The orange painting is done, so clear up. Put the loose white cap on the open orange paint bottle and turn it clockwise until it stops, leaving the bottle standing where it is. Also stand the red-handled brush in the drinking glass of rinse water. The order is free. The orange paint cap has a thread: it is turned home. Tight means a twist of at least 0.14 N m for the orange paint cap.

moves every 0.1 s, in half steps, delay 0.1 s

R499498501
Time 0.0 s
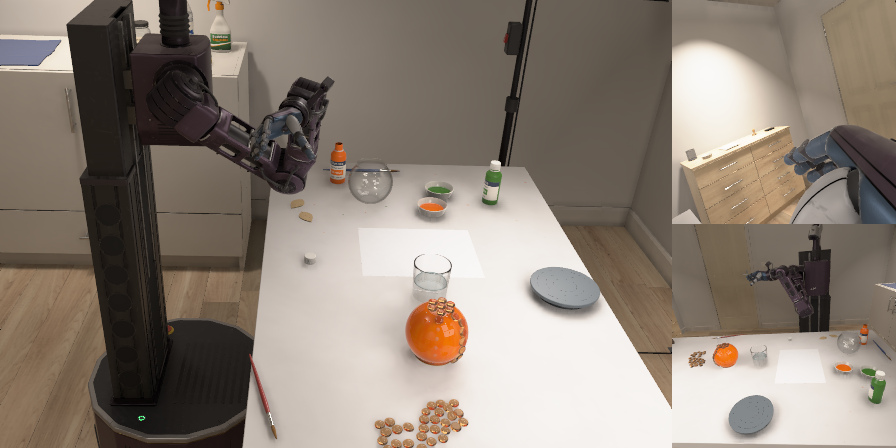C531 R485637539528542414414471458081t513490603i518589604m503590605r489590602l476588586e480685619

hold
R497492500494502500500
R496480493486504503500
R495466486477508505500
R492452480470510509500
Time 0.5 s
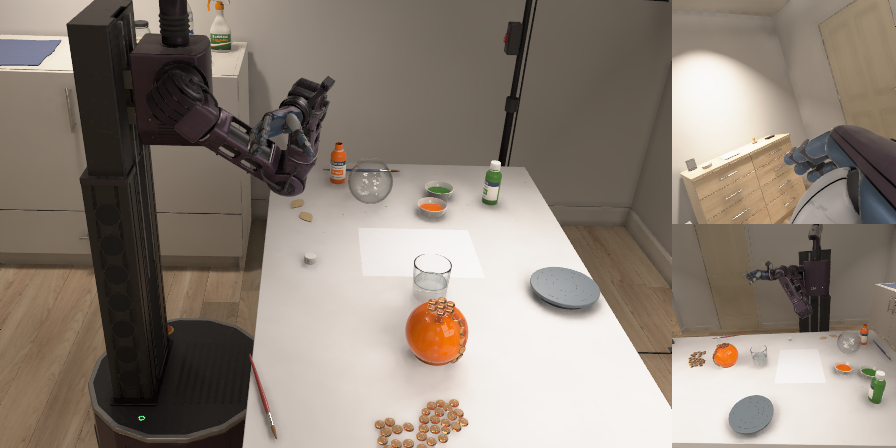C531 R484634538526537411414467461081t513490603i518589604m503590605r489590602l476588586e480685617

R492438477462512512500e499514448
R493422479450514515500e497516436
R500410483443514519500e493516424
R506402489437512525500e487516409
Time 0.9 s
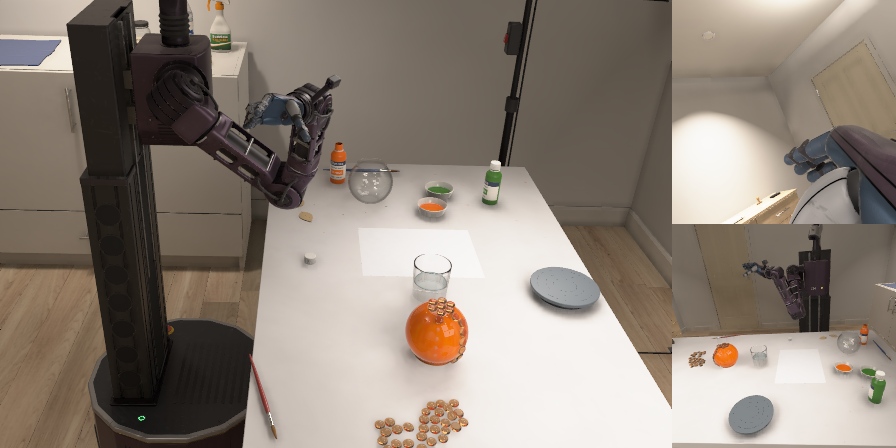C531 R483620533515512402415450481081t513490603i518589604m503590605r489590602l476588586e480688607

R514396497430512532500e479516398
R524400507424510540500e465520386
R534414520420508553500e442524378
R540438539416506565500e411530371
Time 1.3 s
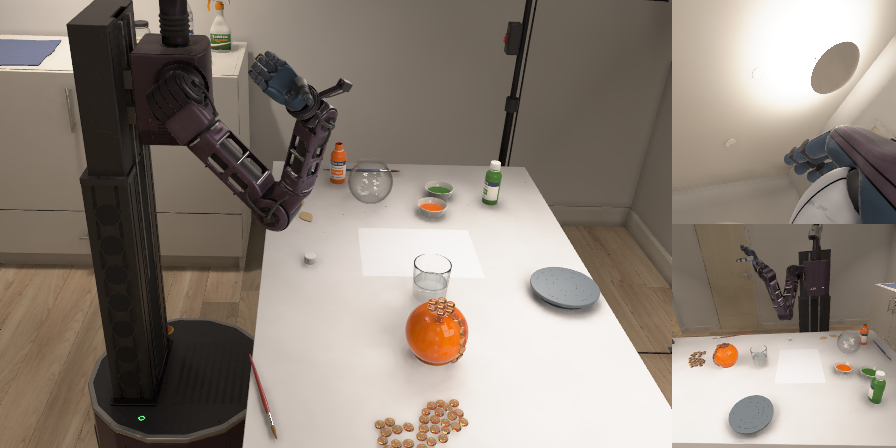C531 R487598532510467406430430517081t513490603i518589604m503590605r489590602l476588586e477691587

R550466557415504577500
R563496579415500585500
R575526594417498589500
R590566610418486596500
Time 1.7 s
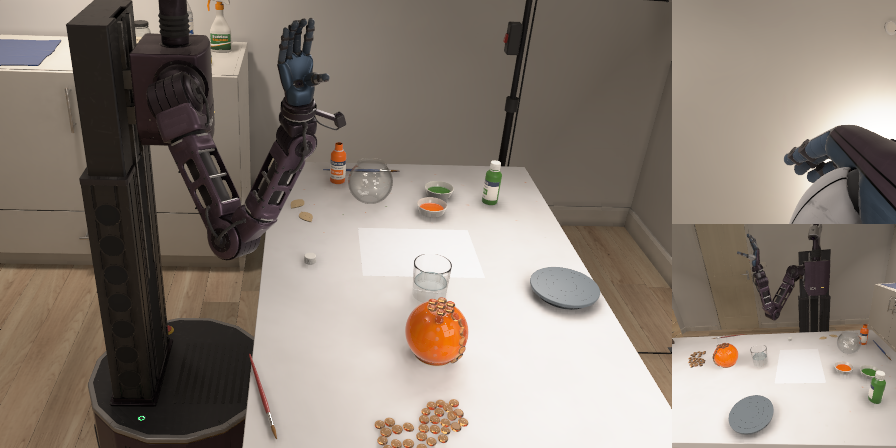C531 R499592545537433436473426562081t513490603i518589604m503590605r489590602l476588586e456695563

R611626632441448605500
R607670644496406605500
R581674644550386594500
R553656646578386589500e490510507
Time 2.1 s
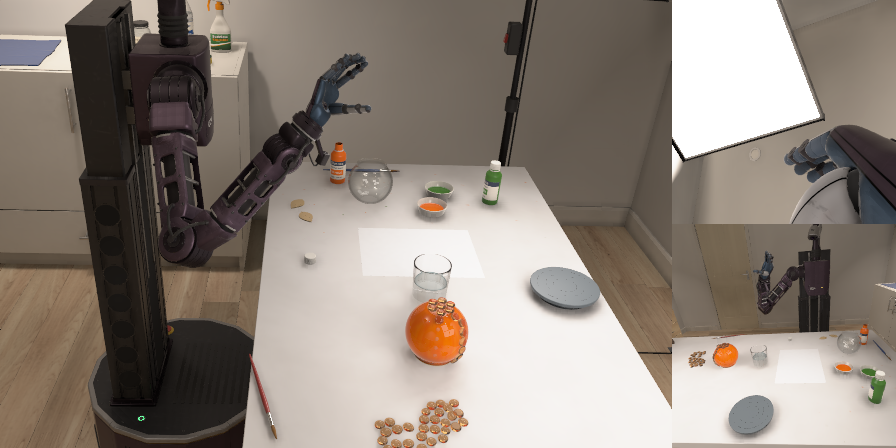C531 R521619572592466483488431572081t513490603i518589604m503590605r489590602l476588586e436691546

R533640655571396590500e508504506
R515626670538408591500e535486493
R495610661487422585500e554444461
R470598621449436574500e557410439
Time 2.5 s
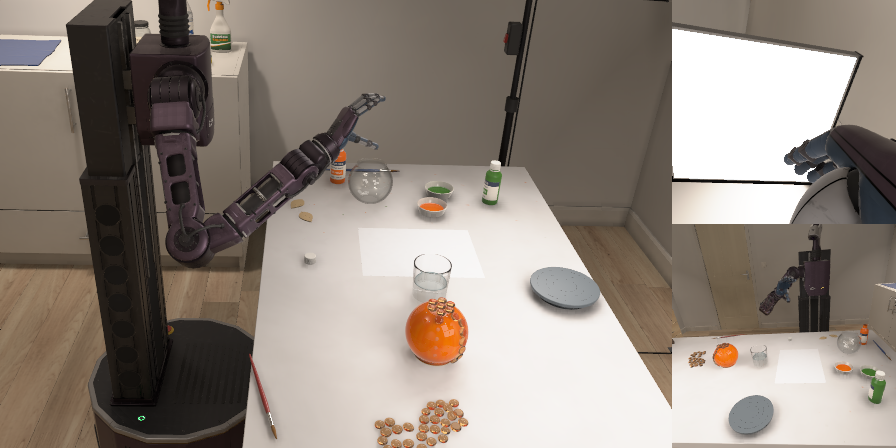C531 R528649606587522545505407535081t513490603i518589604m503590605r489590602l476588586e437692548

R447588566433448566500e545392431
R432584522430460560500e528390437
R425578486434468556500e513396448
R426566461438478551500e501406458
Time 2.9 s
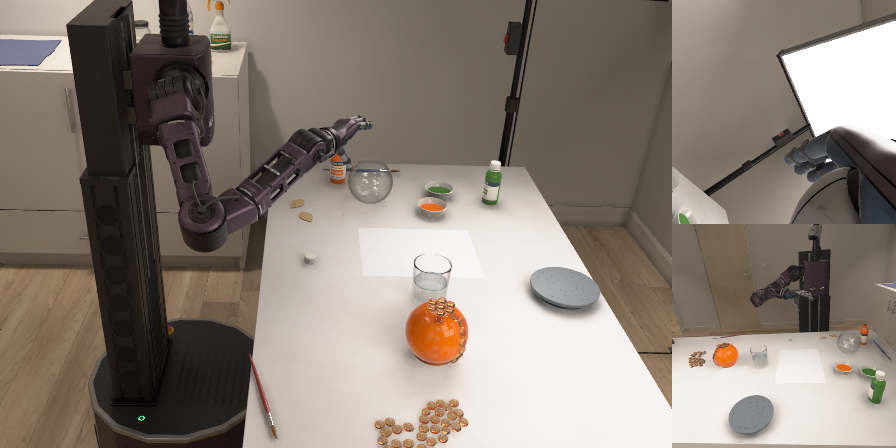C531 R516669617549575546523439575081t513490603i518589604m503590605r489590602l476588586e447673536

R429554444444484549500e493414465
R434542438451490545500e486428472
R440530441460494539500e485440479
R448520447467498532500e485452484
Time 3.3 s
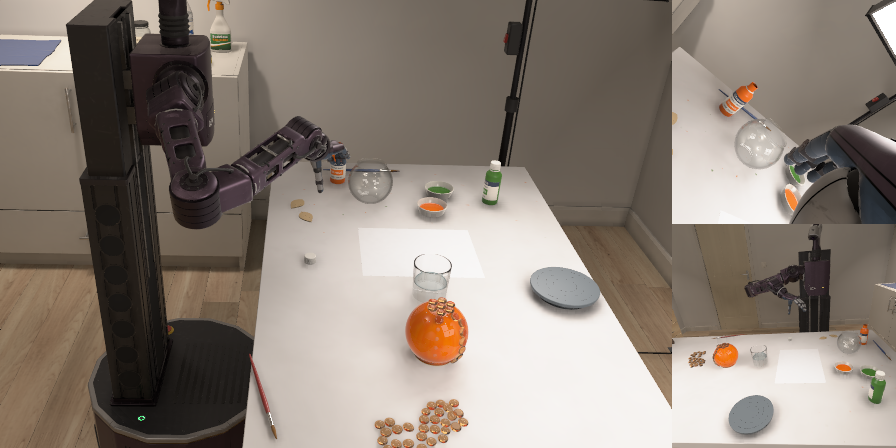C531 R502681605517597517529478593081t513490603i518589604m503590605r489590602l476588586e445656529

R458512457474498525500e485466487
R468506470481498518500e490476493
R480502483489500511500
hold
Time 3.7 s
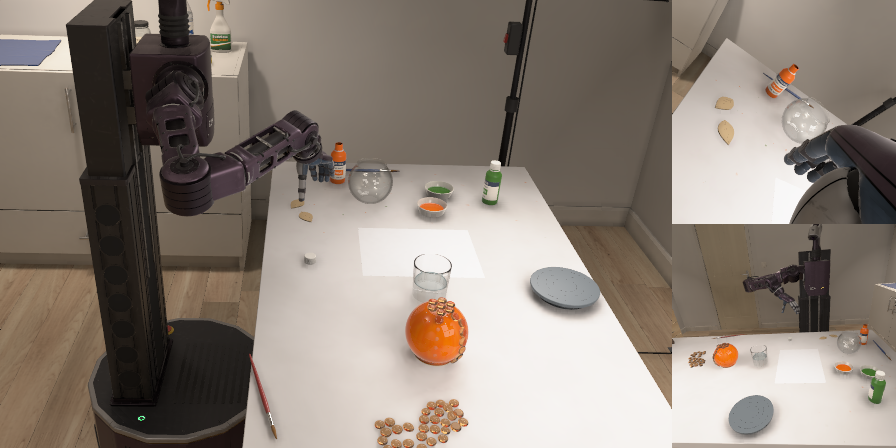C531 R493683596501600501530499595081t513490603i518589604m503590605r489590602l476588586e443649526

hold
hold
hold
hold
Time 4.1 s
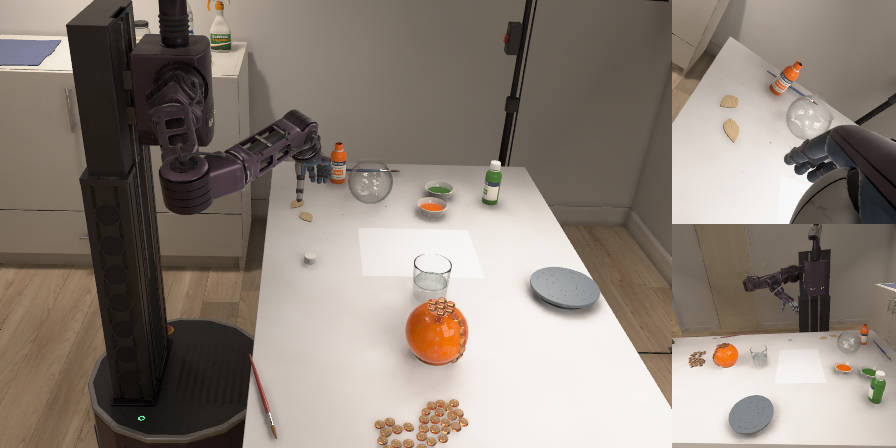C531 R493683595500600500531500595081t513490603i518589604m503590605r489590602l476588586e442648526

hold
R501500504
hold
hold
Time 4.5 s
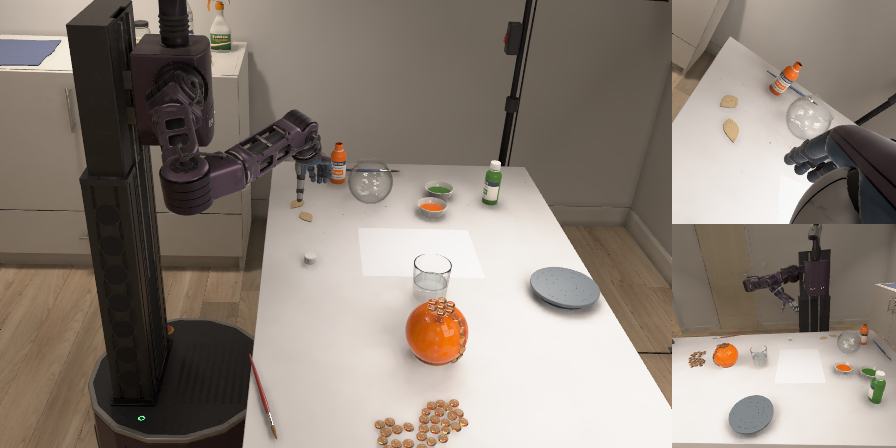C531 R493683596500600500530500595081t513490603i518589604m503590605r489590602l476588586e442648526

R499498501
R499502501t500505501i500495501m500494500r500494500l500496502
R499526501t500512501i500488501m500488500r500488500l500491504
R500554503t500513501i500487501m500488500r500488500
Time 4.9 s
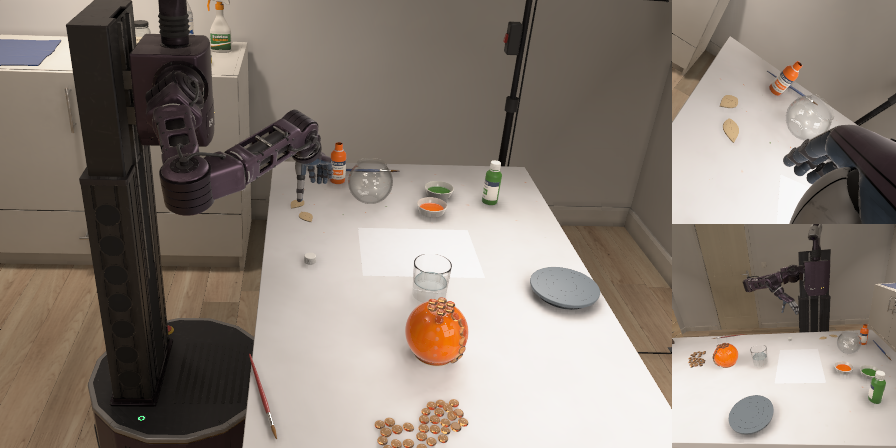C531 R493684596500600500530500595081t513493604i518585605m503586605r490586602l476585587e443648526

R500580503t500512500i500489500m500488500r500488500l500494503
R500596503t500505500i500499500m500496500r500494500l501492503
R499598501t500511500i500495500m500497500r500494500
R499594501t500505500m500495500r500496500l500494501
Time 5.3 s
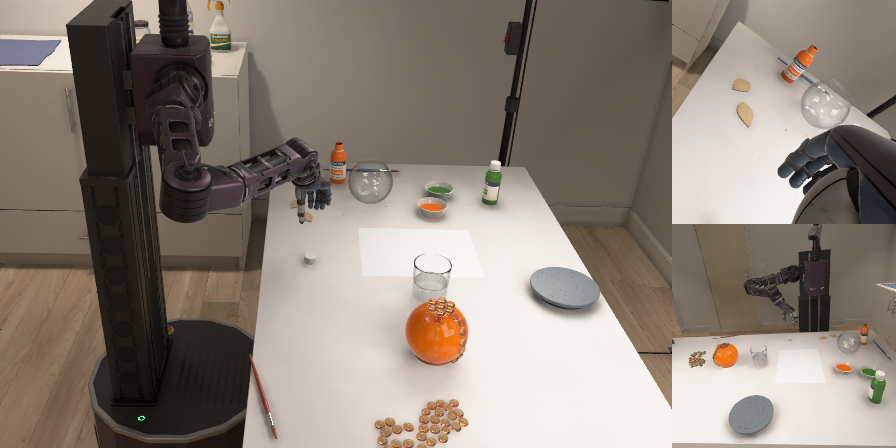C531 R493701596500600500530500595056t513506605i518575606m503574605r490573602l477575592e441652526

R500582503i500497500
R500570503t500503500i500499500m500499500
R500556503t501518497i500491499m500496499r500499500
R499542501t500499500i500498500m500499500
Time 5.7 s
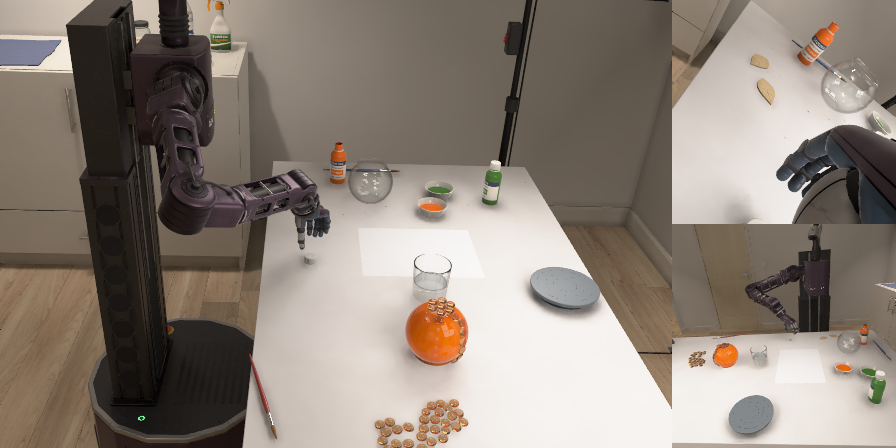C531 R493717596500600500530500595045t513512605i518570606m503570605r490570602l477571592e441659528

R499524501
hold
hold
hold
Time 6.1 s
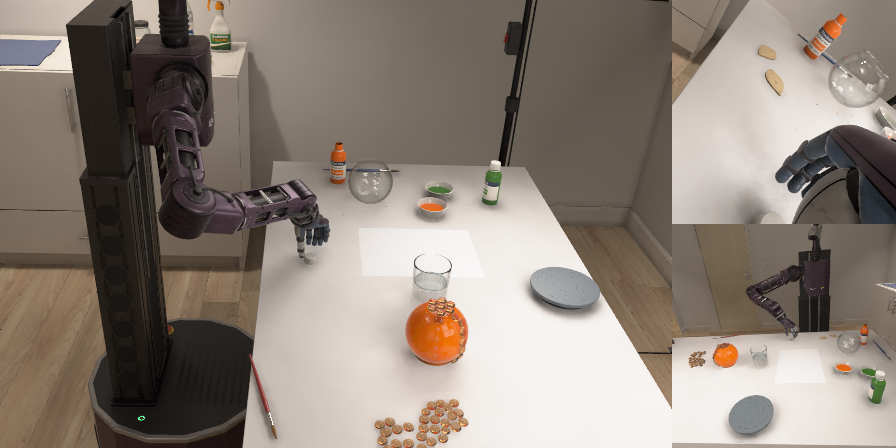C531 R493721596500600500530500595045t513511605i518568606m503569605r490569602l477571592e441662529

R501500501
R504502499
R506506497
R509506497
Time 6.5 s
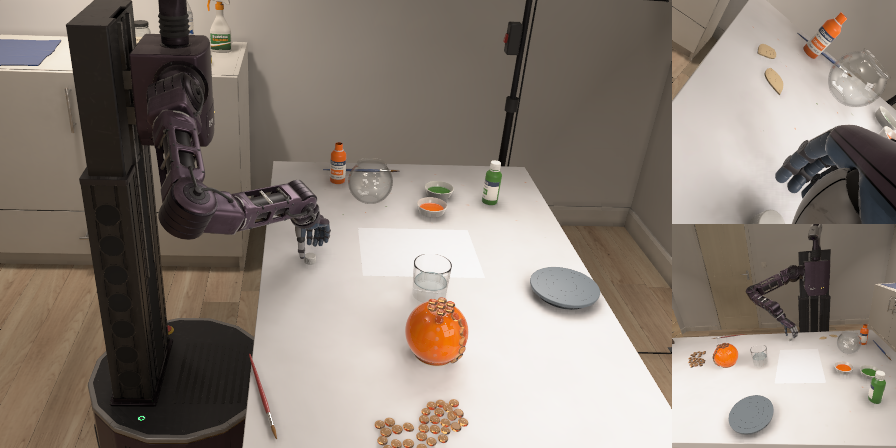C531 R493722595500600500530500595046t513510605i518568606m503569605r490569602l477571592e441662529

R509506497
R509506497
R509508497
R507508499
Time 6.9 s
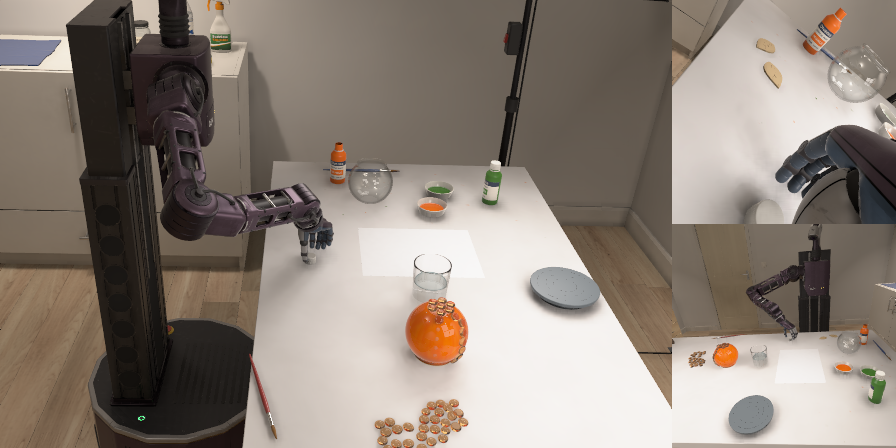C531 R495723595500600500530500595046t513510605i518568606m503569605r490569602l477571592e442663530

R503510500
R500510500
R499512501
R500512503
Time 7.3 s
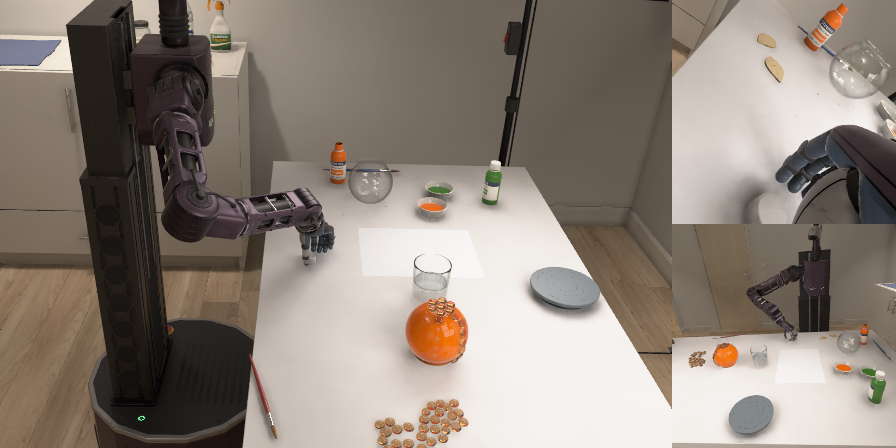C531 R496725594500600500530500595046t513510605i518568606m503569605r490569602l477571592e442664530

R500512503
R500512500
R499512501
R499500501
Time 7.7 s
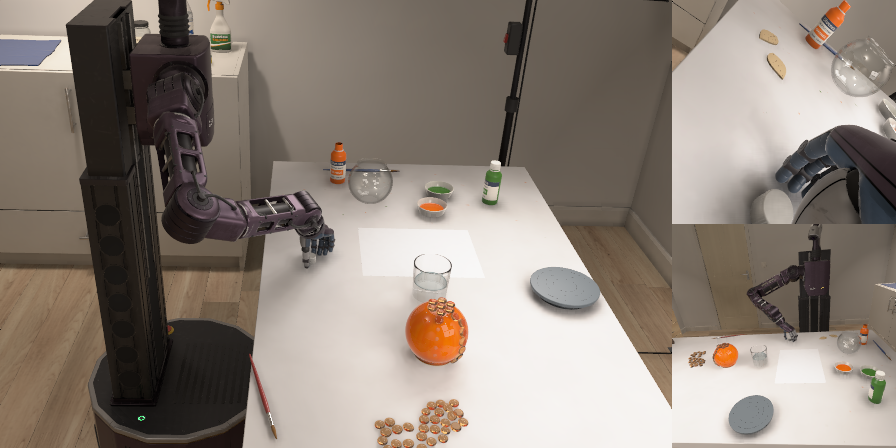C531 R496727594500600500531499595046t513510605i518568606m503569605r490569602l477571592e442666531

hold
hold
hold
hold
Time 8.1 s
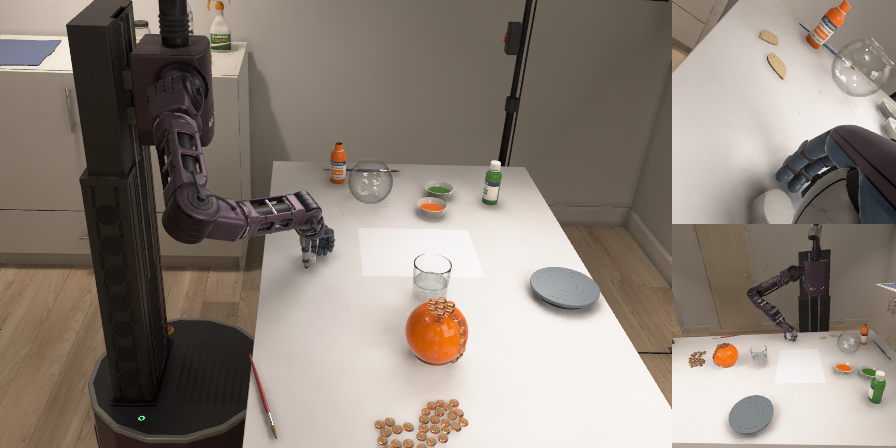C531 R496727594500600500530500595046t513510605i518569606m503569605r490569602l477571592e442666531

hold
R496498499t500501500r500496500l500496500
R493496498499498501500t500509499i500495499m500497499r500494500l500494500
R493496498t501517497i500491499m500495499
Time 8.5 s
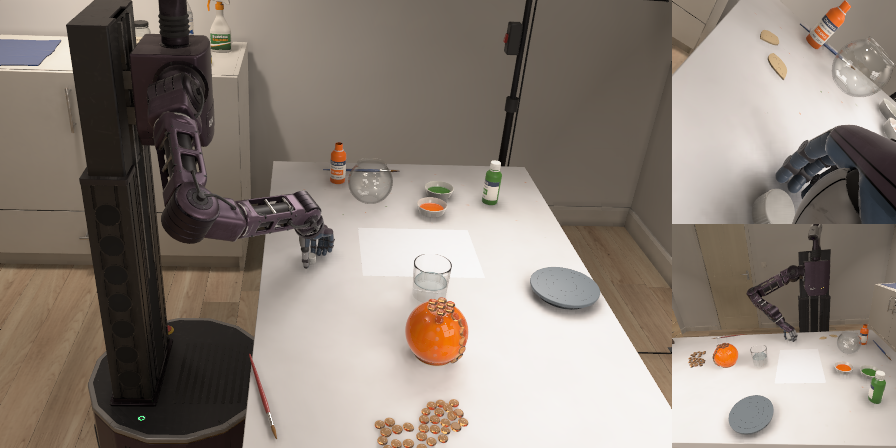C531 R495727594500600500530500595045t513510605i518568606m503569605r490567602l477569592e442665531

Rt501522495i500488498m500493499r500496500l500496500
Rt500502501i500496501m500496501r500495500l500496500
Rt499492502i500502501m500497501r500495500l500496500
Rm500496500r500495500l500496500
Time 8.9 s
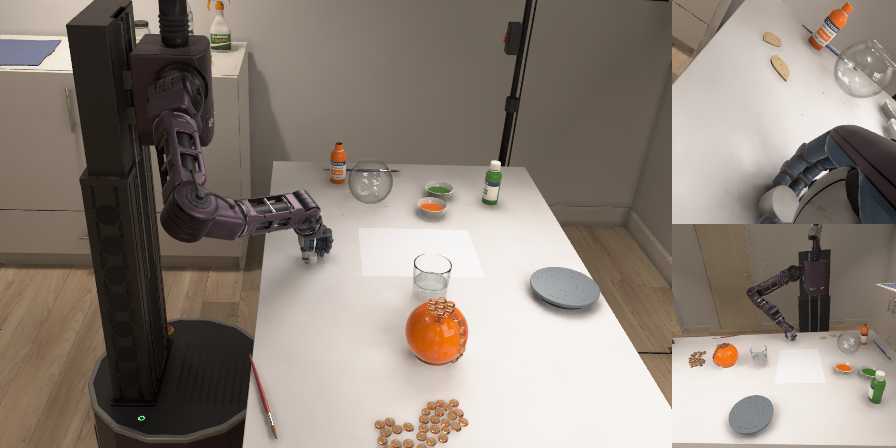C531 R495726594499600500530500596025t513524603i518560605m503562605r490561602l477563592e442665530

Rm500495500r500495500l500495500
Rm500495500r500495500l500495500
Rm500496500r500495500l500495500
Rm500495500r500495500l500494500
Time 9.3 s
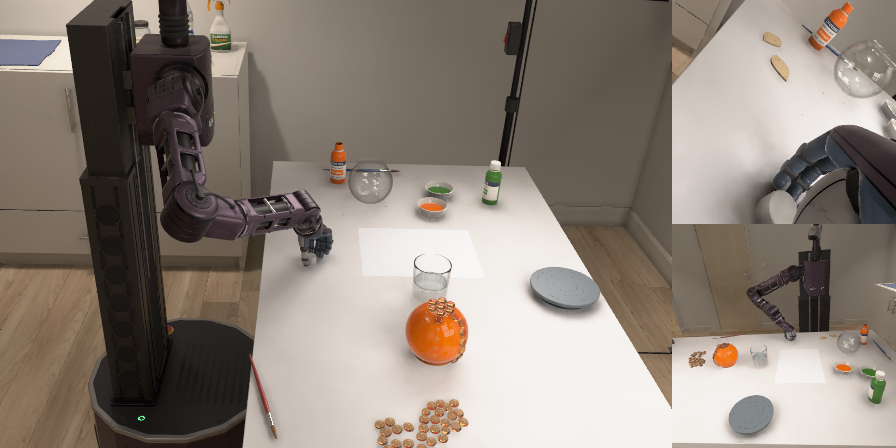C531 R495726594499600500530500596029t512517604i518562606m504557605r490554602l476557592e442665530

Rm500495500r500495500l500494500
Rm500495500r500495500l500494500
Rm500495500r500494500l501494500
Rt501506499i500497499m500499499r500502500l501503500
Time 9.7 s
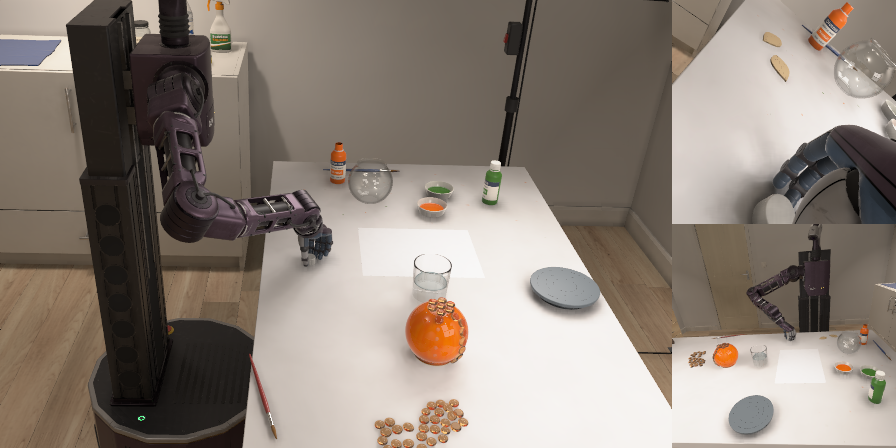C531 R495726594499600500530500596028t512516604i518562606m503552605r490548602l476550592e442665530

Rt501512498i500494499m500499499
hold
Ri500496500m500495499r500501500l500500499
Rt499506499i500497499m500492497r500499500l500498500
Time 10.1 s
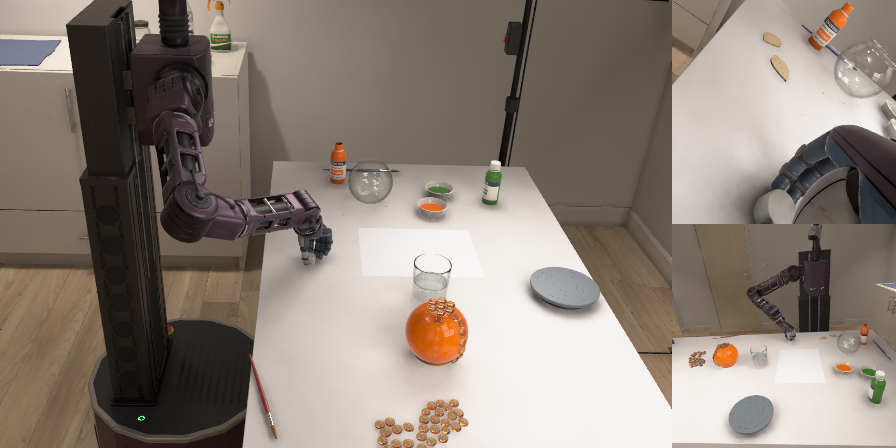C531 R495726594499600500530500596021t514522604i518557605m503554606r490551602l477553592e442665530

Rt499507499i500496499m501491497
Rt499510498i500496499
Rt499513497m501491497
R500494503
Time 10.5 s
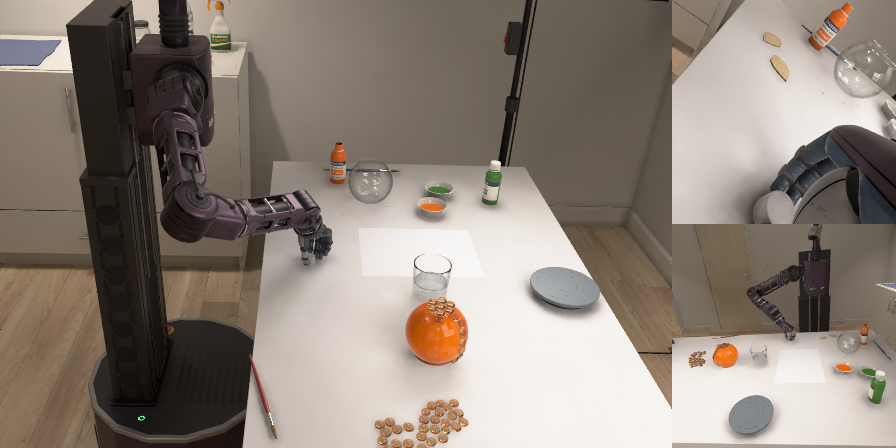C531 R495726594499600500530500596020t513521604i518555604m504553606r490550602l477551592e442665530

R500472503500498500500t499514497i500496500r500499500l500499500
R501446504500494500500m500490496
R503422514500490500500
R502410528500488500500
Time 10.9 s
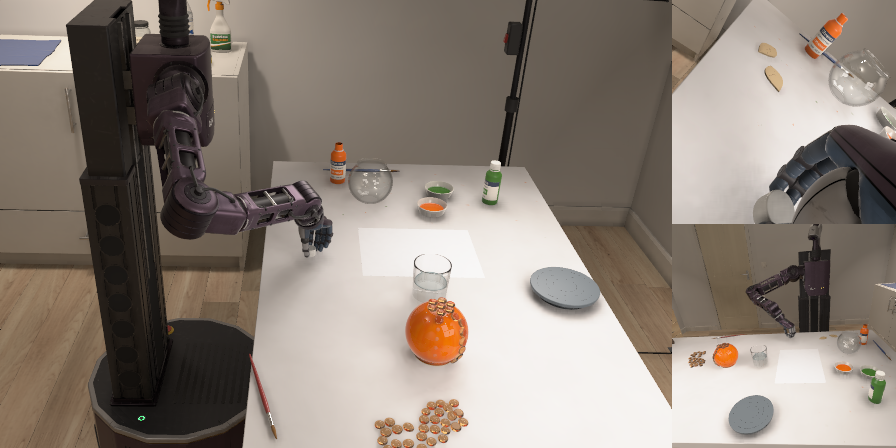C531 R495719594500600500527500596020t513522604i518555605m503553606r490549602l477550592e442662529

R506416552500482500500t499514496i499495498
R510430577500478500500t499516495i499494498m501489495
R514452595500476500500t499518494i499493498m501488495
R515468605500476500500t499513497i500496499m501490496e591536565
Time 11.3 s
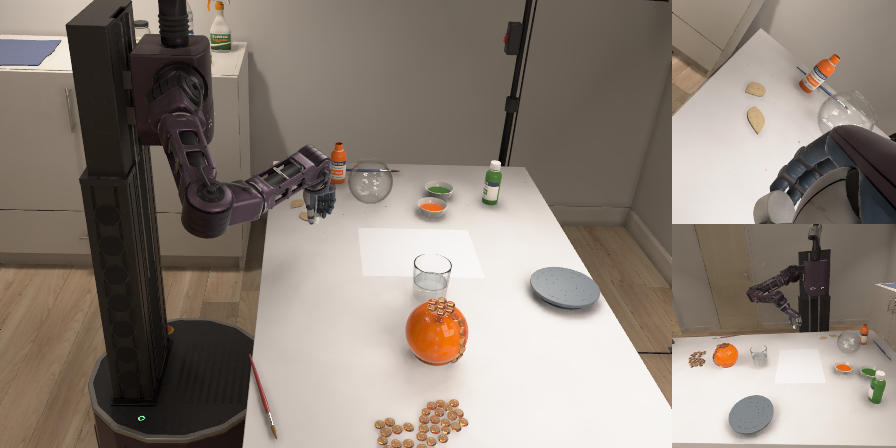C531 R496703606500600500514500599019t513522604i517554605m503553606r490549602l477550592e450663532

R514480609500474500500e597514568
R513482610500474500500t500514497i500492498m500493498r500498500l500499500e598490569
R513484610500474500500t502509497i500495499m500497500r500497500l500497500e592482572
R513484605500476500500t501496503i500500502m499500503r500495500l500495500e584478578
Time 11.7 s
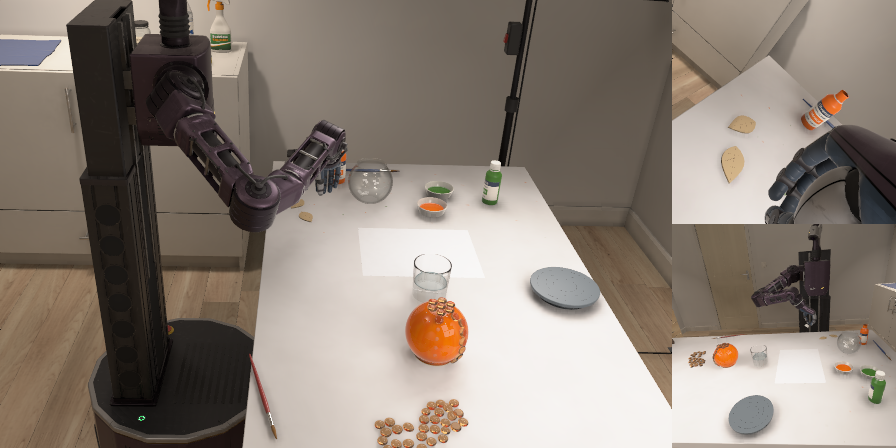C531 R499699628500600499496501600000t512535601i517549604m504544603r490548602l477550592e469667546

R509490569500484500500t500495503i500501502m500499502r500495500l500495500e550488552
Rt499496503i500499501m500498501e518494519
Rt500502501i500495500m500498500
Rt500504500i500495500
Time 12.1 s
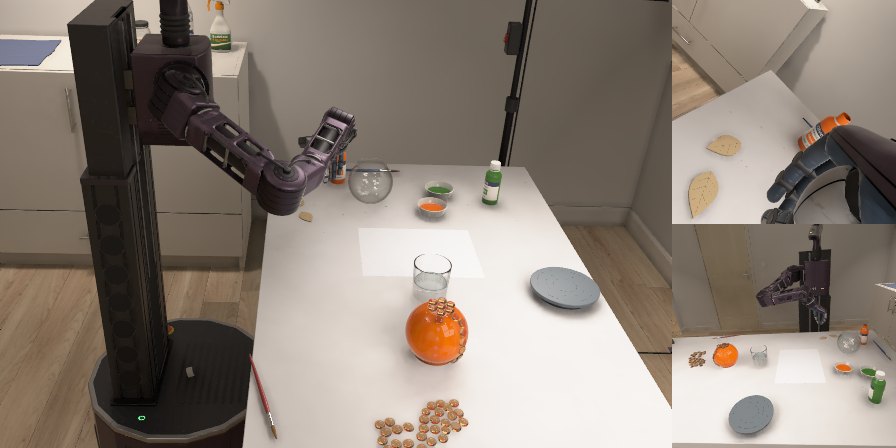C531 R501698639499600499487501599001t512532604i517548605m504542605r490543602l477544592e481664557

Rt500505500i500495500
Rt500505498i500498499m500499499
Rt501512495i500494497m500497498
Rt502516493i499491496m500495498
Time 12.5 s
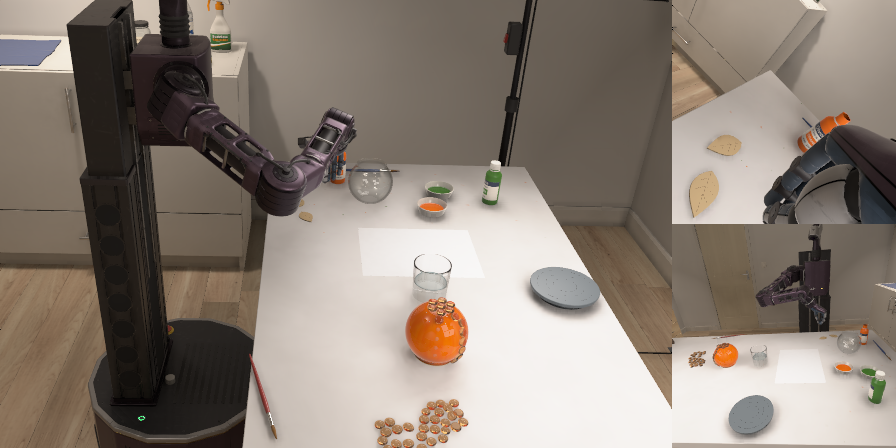C531 R501697639500600499487501599000t513536604i517544605m503542605r490542602l477544592e481664557

R494500500t501509497i500494498m500497499
R475506491507500502500t501502499i500500499m500503500r499505500l499504500
R449512482516500502500t500488501i500511500m500512501r500510500l498511501
R421520471523500503500t500478501i501518501m499521501r500518500l499519500
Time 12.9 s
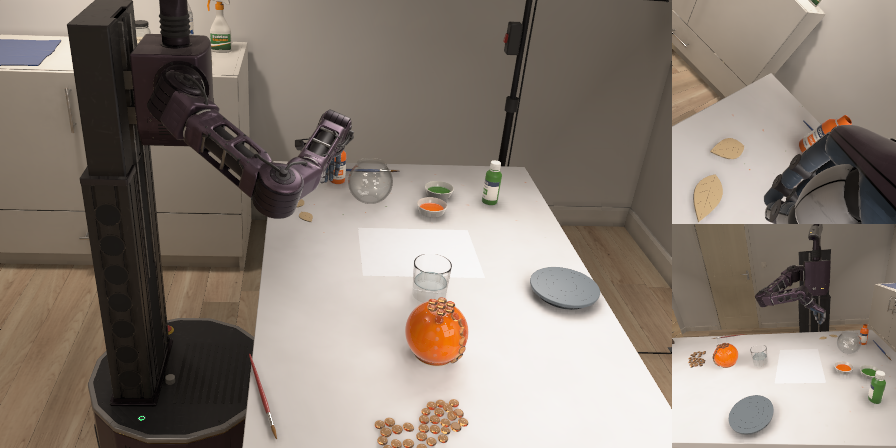C531 R498698638499600502487497599000t513537603i518545605m503543605r489545602l477546592e479665555

R403526463528498503500t500478501i500518500m501516500r501514500l500517500
R394528460532498505500i500511500m501513499r500509500
R393528459534498506500r500507500l501505499
R394530460534500506500
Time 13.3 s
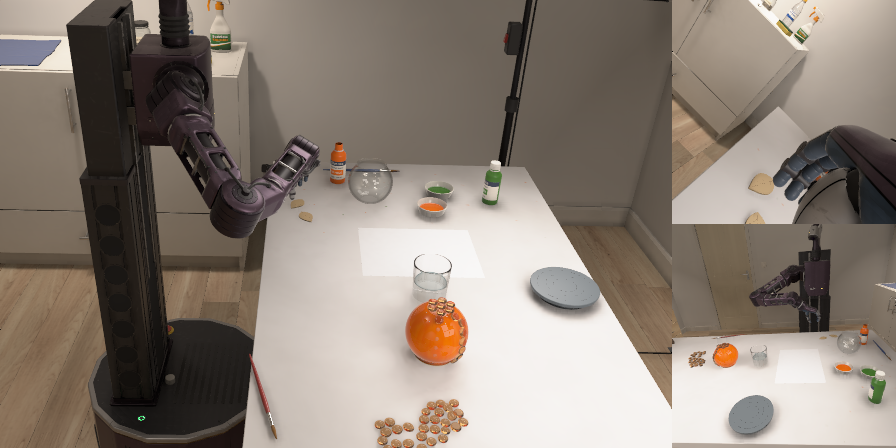C531 R479703631497597523486477596035t512515604i518564605m504563605r490561602l476565592e462668541

R393534462532498505500
R396540465530498505500
R400548469527498505500
R406560475521496505500
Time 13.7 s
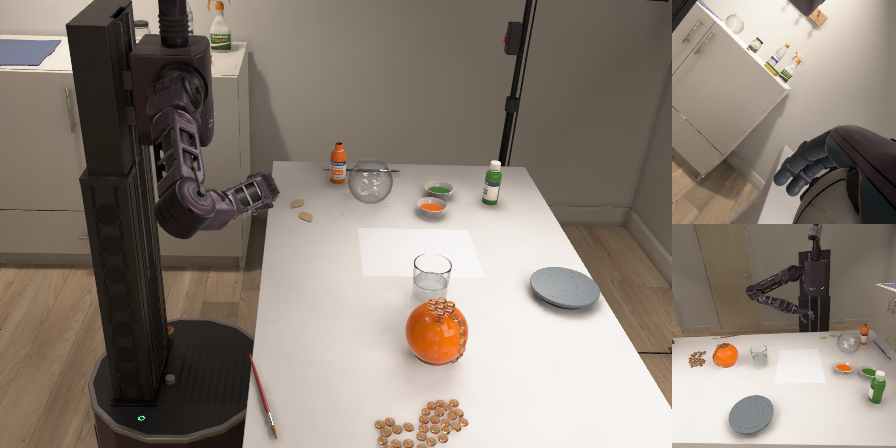C531 R457710624494590544487456589038t512514604i518565605m504565605r490565602l477566592e440662529

R411572483517494503500
R422584492510494502500
R432594499504492499500e476548515
R441600505497490500500
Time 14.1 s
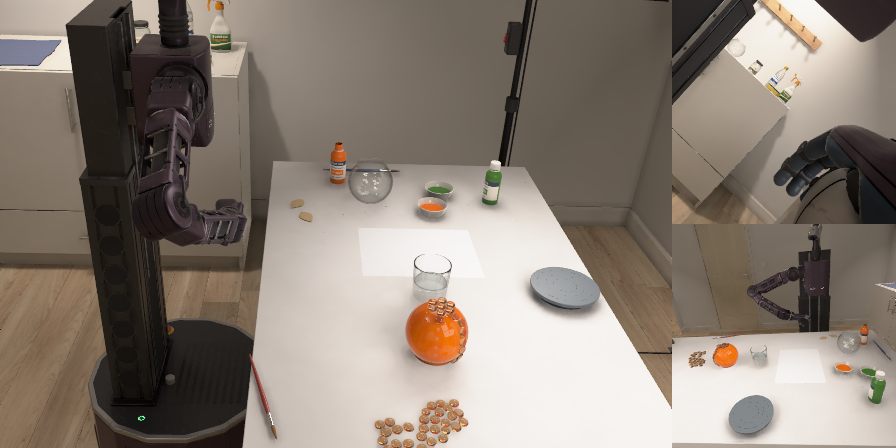C531 R440725621491584553486446583038t512514604i518565605m504565605r490565602l477566592e430664528

R449602511492490500500
R450604515486490500500
R452602516482490498500
R449602516476490498500e509556538
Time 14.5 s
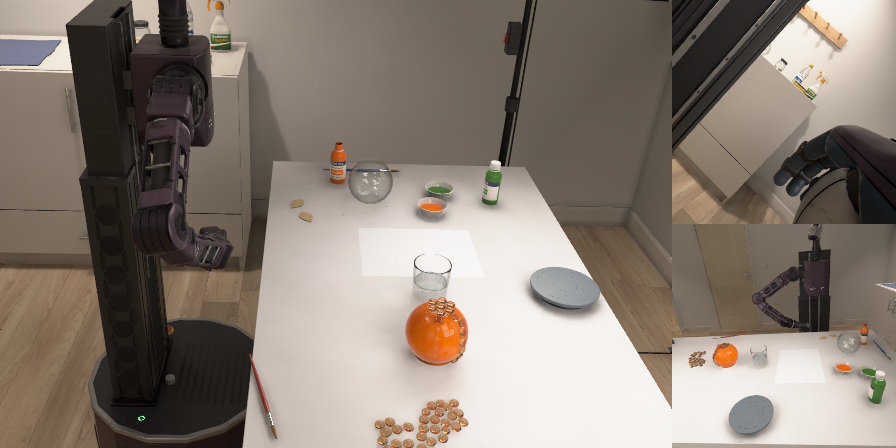C531 R429747623487587547480451585038t512514604i518565605m504565605r490565602l477566592e427677534

R450602515472490500500
R450600515466490500500
R447598518463490499500
R450592518463490499500
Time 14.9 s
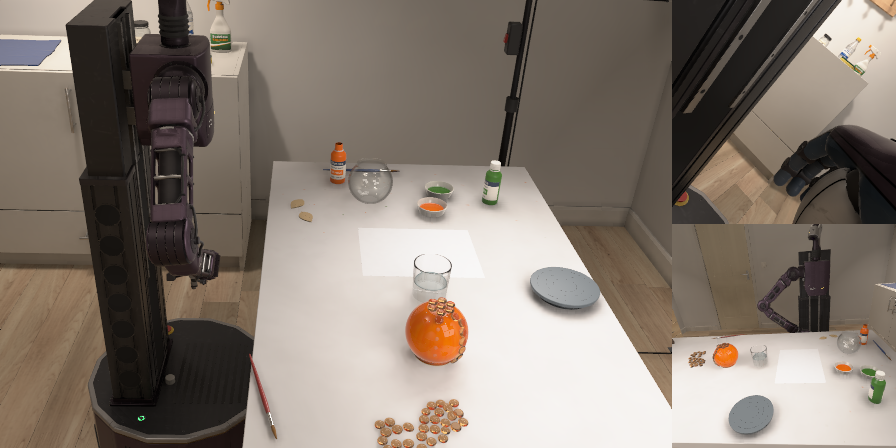C531 R418768625485595528473469591038t512514604i518565605m504565605r490565602l477566592e429688542

R453588518466490500500
R457576514469492500500
R463566511472494500500
R472552508477494500500
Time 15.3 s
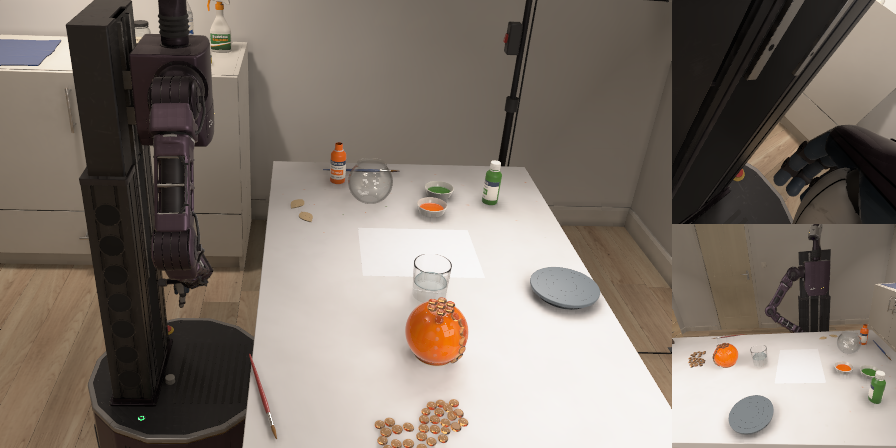C531 R408785628484599505467490594038t512514604i518565605m504565605r490565602l477566592e427699554

R479542510482496501500
R489524505489498500500
hold
hold
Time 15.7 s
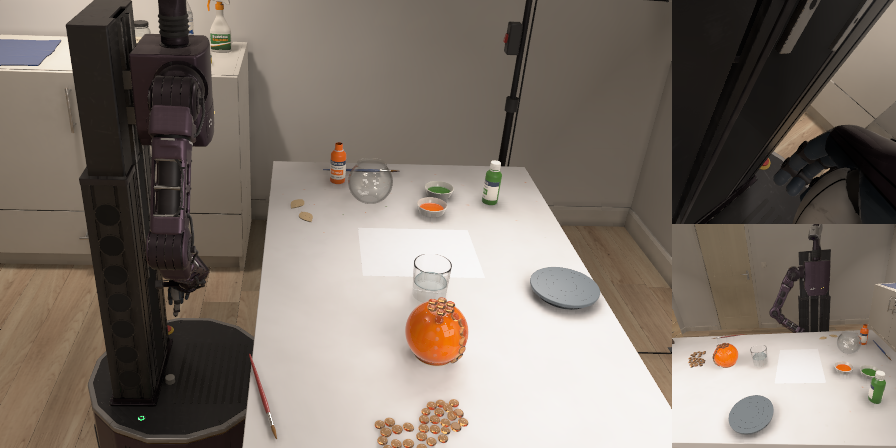C531 R404792629484598494465500594038t512514604i518565605m504565605r490565602l477566592e423705562

hold
hold
hold
hold
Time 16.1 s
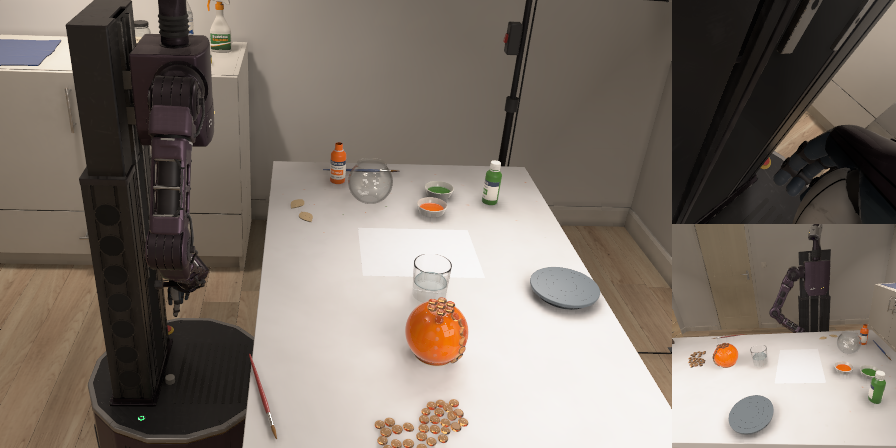C531 R404792629484599494465500594038t512514604i518565605m504565605r490565602l477566592e422705562

hold
R500502500
R500510500e497510500
R501520501e497522500
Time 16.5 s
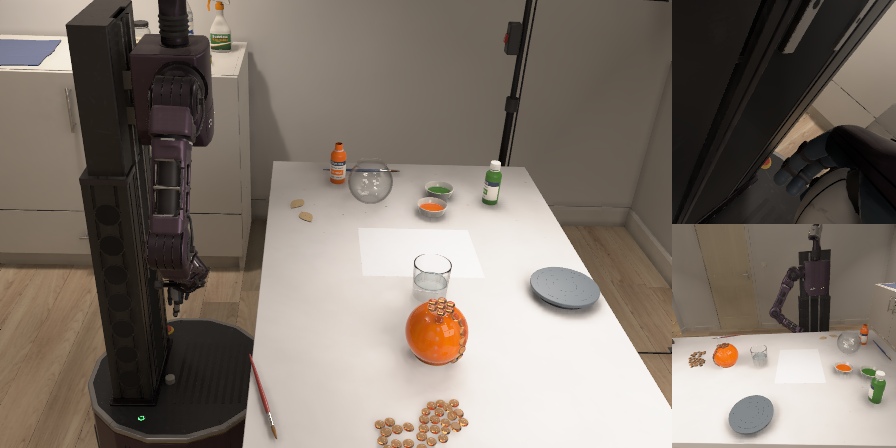C531 R404793628484599494465500594038t512514604i518565605m504565605r490565602l477566592e422705562

R501532501e499534499
R501542501e500542500
R501552501e501548504
R501556501e504548507
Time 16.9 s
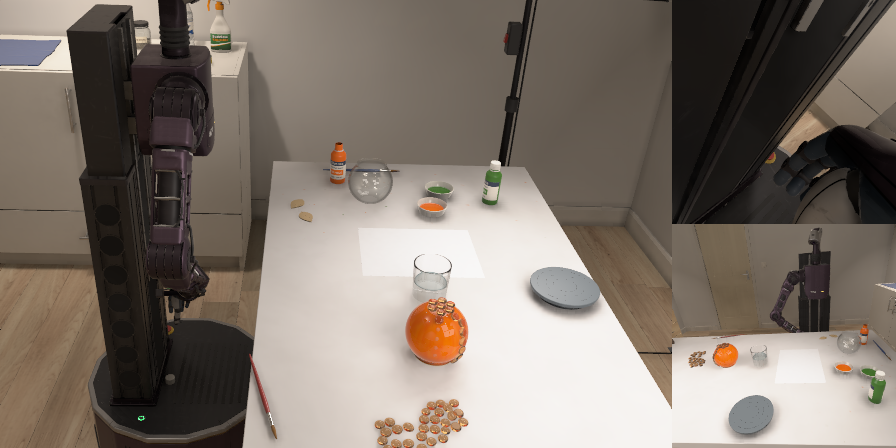C531 R404800628484599494465500594038t512514604i518565605m504565605r490565602l477566592e422711562

R501550501e504546504
R500544500e500544500
R500542500e499542499
R500542500e499544499
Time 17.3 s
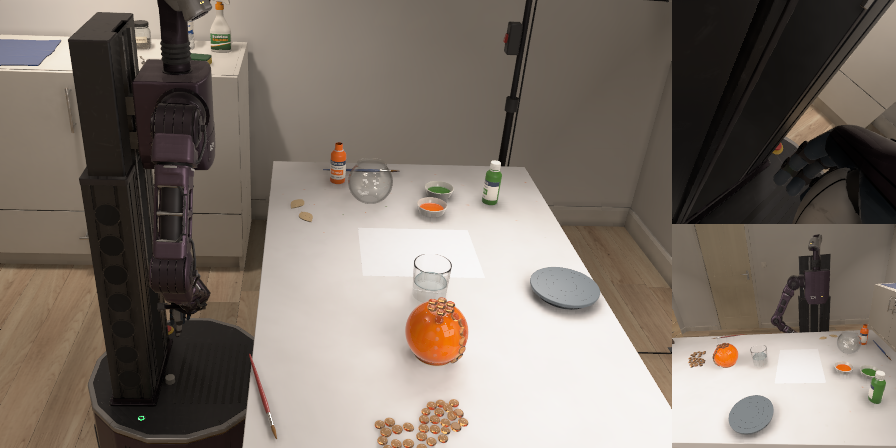C531 R404810628484599494465500594038t512514604i518565605m504565605r490565602l477566592e423720563

R500542503e500544500
R499544501e500544500
R500546500e501544501
R501542501e500542500
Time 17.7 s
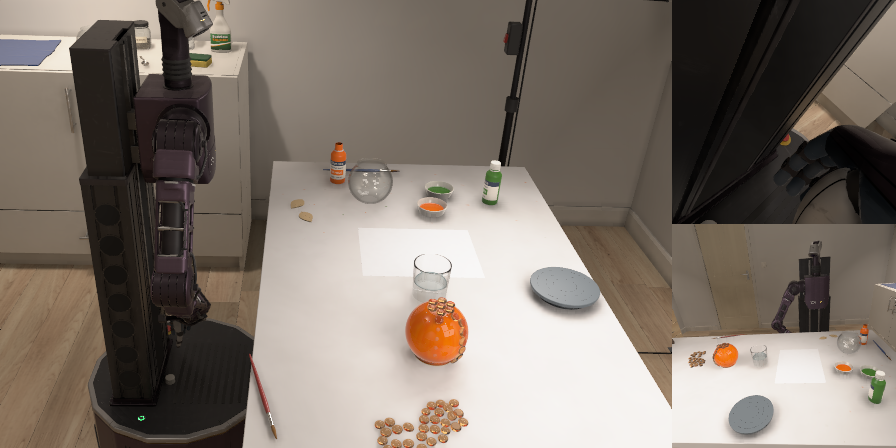C531 R404819628484599494465500594038t512514604i518565605m504565605r490565602l477566592e422729563

R501542501e500542500
R500542500e500544500
R500542500e500544497
R500542500e499544499
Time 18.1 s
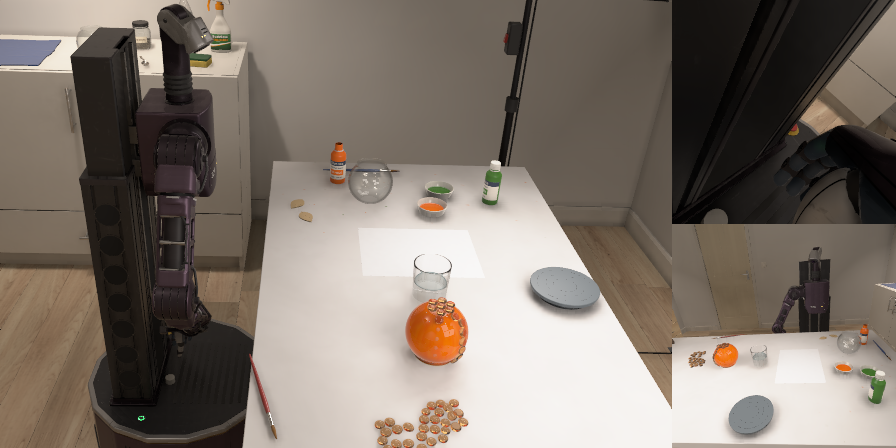C531 R404828628484599494465500594038t512514604i518565605m504565605r490565602l477566592e423738563

R501542501e500544500
R501544501e500544500
R501542501e500544500
R499538501e497542497
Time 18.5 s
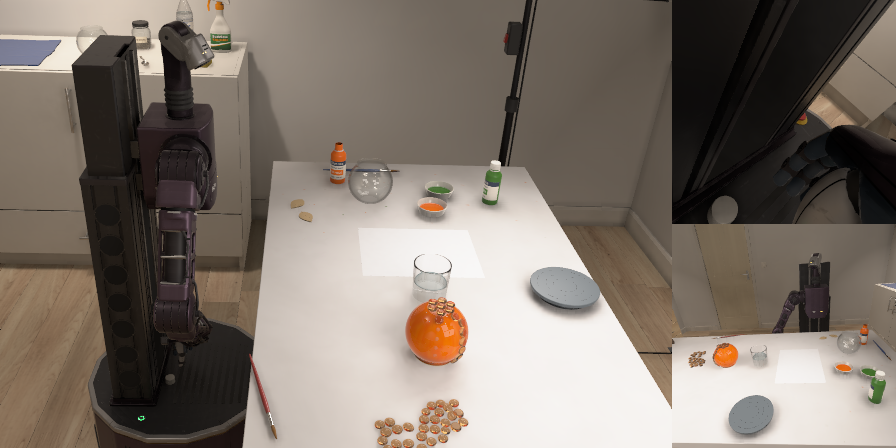C531 R405837629484599494465500594038t512514604i518565605m504565605r490565602l477566592e422747563

R500530500e497538491
R500520500e497526494
hold
hold
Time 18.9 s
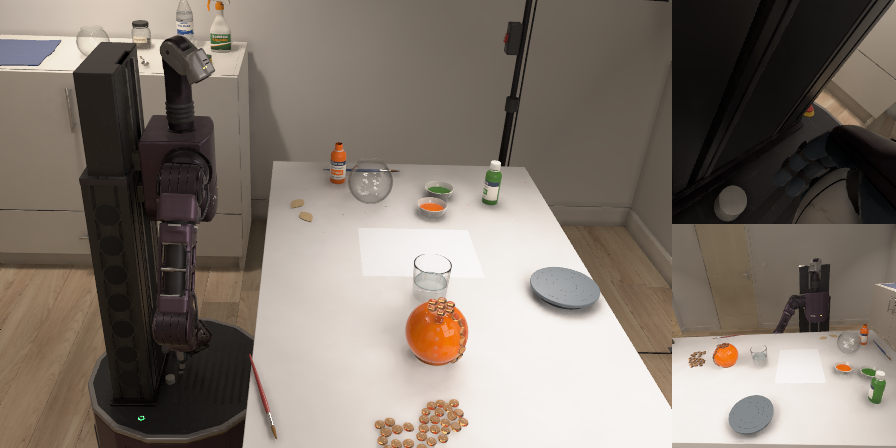C531 R404842629484599494465500594038t512514604i518565605m504565605r490565602l477566592e422754562

R480516500502496493500t500502500i500498500m500498500r500499500l500499500
R463532499503494489500t500505500m500499500
R460542499504494490500t500501500i500499500m500501500
R470544498503496492500m500499500
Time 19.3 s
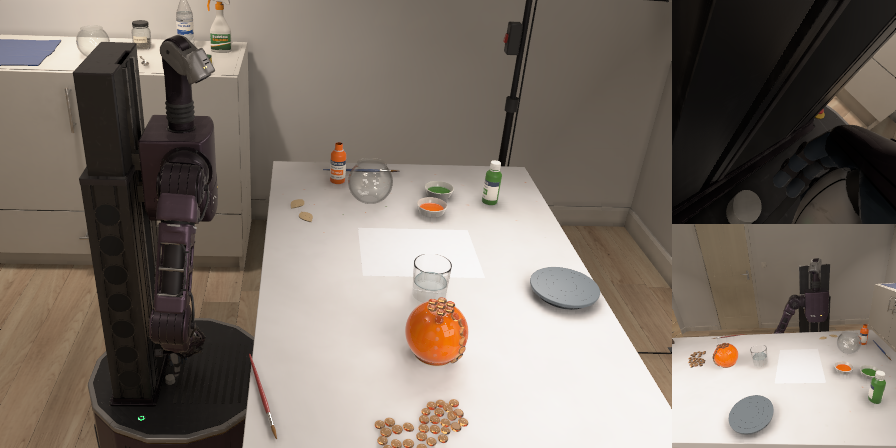C531 R400846628489599495463500593034t513517604i518563605m504564605r490564602l477566592e419755564

R480538500
R490530501
R500518500
hold
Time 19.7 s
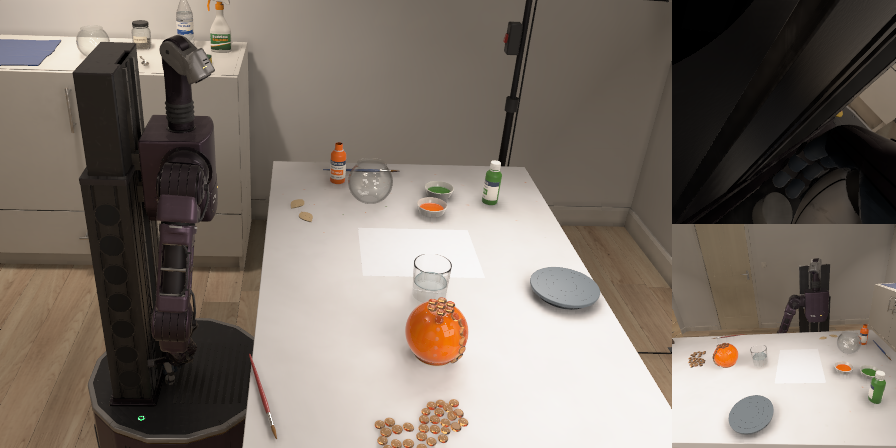C531 R397854628492600496462500592035t512516604i518563605m504563605r490564602l477566592e419758569

R500502500500500500500
hold
hold
Rt500505500i500495500m500496500r500494500l500494500
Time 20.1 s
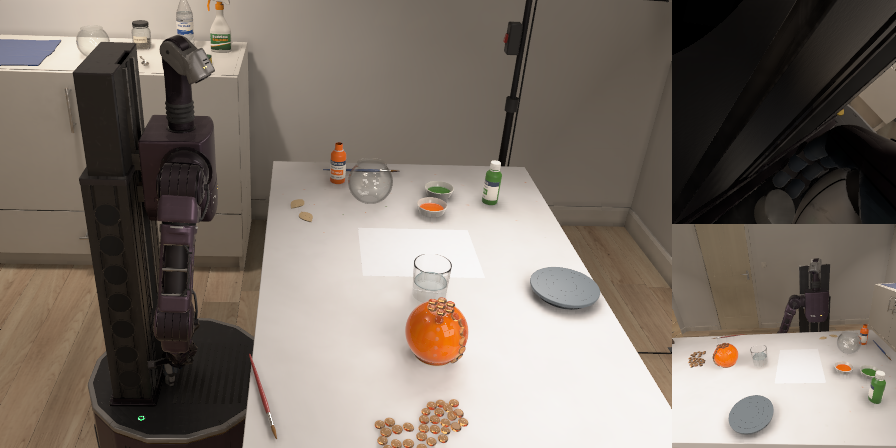C531 R397854628492600496462500592035t512515604i518563605m504563605r490564602l477566592e420758570

hold
Ri500495500m500496500r500494500l500495500
Rt500504500i500495500m500496500r500494500l500495500
Ri500495500m500496500r500494500l500495500
